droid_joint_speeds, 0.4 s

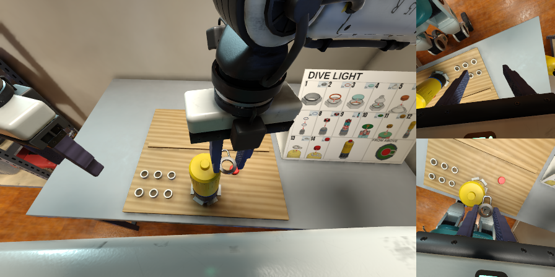R joints 101 22 -78 124 -72 98 -82, 281 -46 1037, 0 0 -100, 12 -99 0, 37. L joints 106 71 -85 136 -72 100 -131, 300 264 1024, 1 0 -100, 31 95 0, 85. Torso joints 365. Base. Head -2 55. Camera 142 -2 1323, 57 -2 -82, -4 -100 0

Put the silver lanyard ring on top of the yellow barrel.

[-0.01, -0.30, -0.17, -0.32, -0.14, -0.10, 0.37, 0.80, 0.00, 0.00, 0.00, 0.00, -0.01, 0.00, 0.00, 0.34, 0.002, 0.000, 0.000, 0.000, 0.00, 0.00]
